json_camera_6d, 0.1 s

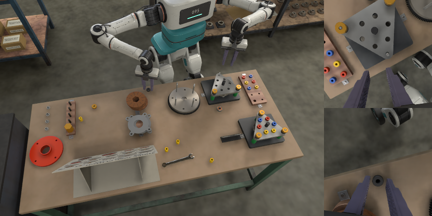R -85 -125 1426, -1 54 84, 98 18 -11, 36. L 385 -264 1352, 0 54 84, -99 -14 10, 37. Base. Camera 1157, 0 -54 -84
{"right": {"position": [-0.085, -0.125, 1.426], "rotation": [0.213, -0.823, 0.526, 0.977, 0.183, -0.109], "gripper": 0.036}, "left": {"position": [0.385, -0.264, 1.352], "rotation": [-0.172, 0.828, -0.534, -0.985, -0.143, 0.096], "gripper": 0.037}, "base": [0.000, 0.000, 0.000]}

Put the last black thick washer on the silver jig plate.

{"right": {"position": [-0.085, -0.120, 1.434], "rotation": [0.213, -0.822, 0.528, 0.977, 0.181, -0.112], "gripper": 0.036}, "left": {"position": [0.385, -0.265, 1.351], "rotation": [-0.172, 0.828, -0.534, -0.985, -0.143, 0.095], "gripper": 0.037}, "base": [0.000, 0.000, 0.000]}
